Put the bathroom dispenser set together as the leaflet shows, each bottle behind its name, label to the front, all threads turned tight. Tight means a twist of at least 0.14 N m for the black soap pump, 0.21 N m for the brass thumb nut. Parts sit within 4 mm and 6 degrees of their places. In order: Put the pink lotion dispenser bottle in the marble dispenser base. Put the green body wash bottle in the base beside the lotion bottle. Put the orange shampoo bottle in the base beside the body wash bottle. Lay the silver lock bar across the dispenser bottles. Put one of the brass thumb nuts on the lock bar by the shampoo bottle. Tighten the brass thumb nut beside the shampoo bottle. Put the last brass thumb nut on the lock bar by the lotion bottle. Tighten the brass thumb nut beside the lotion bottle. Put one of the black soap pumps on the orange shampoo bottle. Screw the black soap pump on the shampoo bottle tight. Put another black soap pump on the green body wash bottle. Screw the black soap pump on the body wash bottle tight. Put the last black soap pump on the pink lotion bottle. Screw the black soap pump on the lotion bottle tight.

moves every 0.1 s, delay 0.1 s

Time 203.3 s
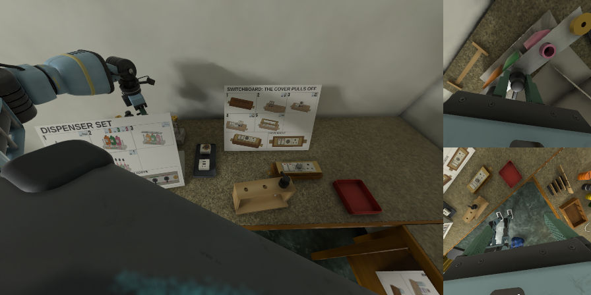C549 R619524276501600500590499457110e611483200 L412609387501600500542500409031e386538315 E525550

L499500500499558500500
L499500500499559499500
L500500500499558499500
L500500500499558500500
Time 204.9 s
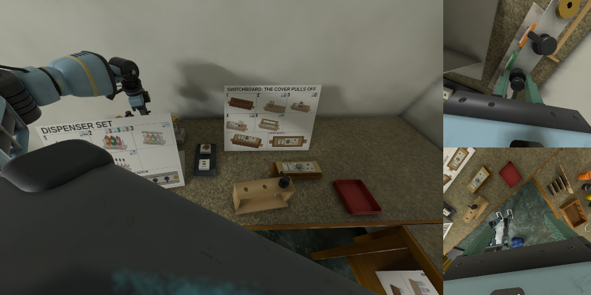C549 R619524276500600500590499457110e611483200 L413610387499600502489498599031e386540315 E525550

L500500498499558500500
L500500497498558500500e499499499
L500500497498559500500
L499500498499558500500
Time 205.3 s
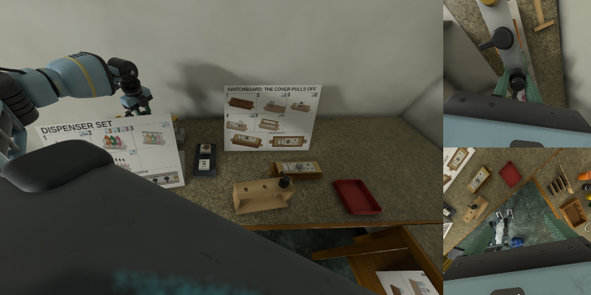C549 R619524276500600499590499457110e611483200 L413609386500600502569499572031e385540314 E525550

L499500499499558500500
L499500499499557500500e500498499
L499500499499549500500
L499500499499538500500
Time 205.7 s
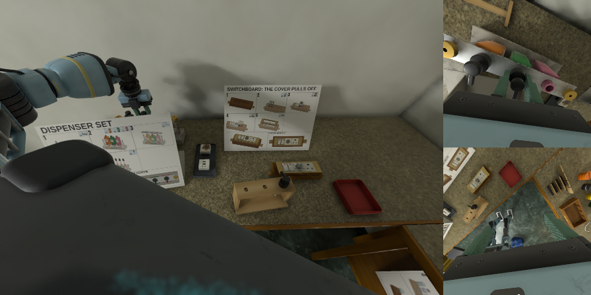C549 R619524276501600500590499457110e611483200 L412610386501600501600499501031e385541314 E525550

L499500499499522500500
L499500500500509500500
hold
hold
